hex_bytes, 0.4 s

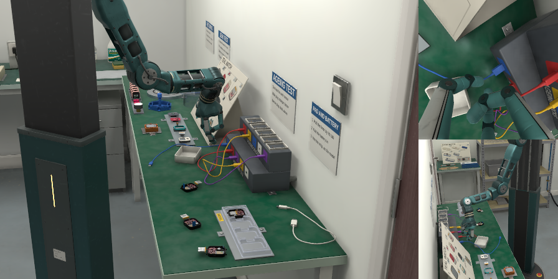R 28 705 1897, 23 97 -2, 62 -17 -77, 22, tips 0 -18 147, -18 -11 98, -16 9 153. Base. Camera 775, 0 35 94, 100 -1 0

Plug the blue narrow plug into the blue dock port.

6CF75B68F7F18F957FDA2800800800800800800800800800800800800
